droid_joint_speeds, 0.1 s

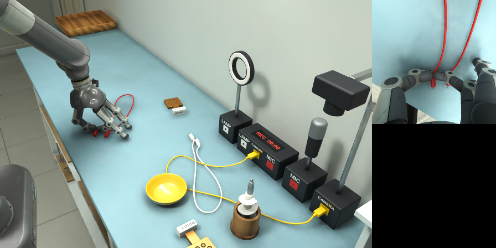R joints -87 32 -34 111 2 48 62, 353 415 4, 12 -6 -99, 87 -47 14, 0, tips 0 -15 156, 30 99 174, 0 8 159, -30 106 171. Torso joints 621. Base. Camera 317 -575 689, 28 77 -57, 94 -34 0

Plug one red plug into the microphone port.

[-0.02, -0.05, -0.02, 0.00, -0.05, 0.05, 0.00, 1.00, 0.000, 0.000, 0.000, 0.000, 0.025, -0.021, 0.000, 0.000, 0.000, 0.000, 0.007, -0.014, 0.001, 0.000, 0.000, 0.00]
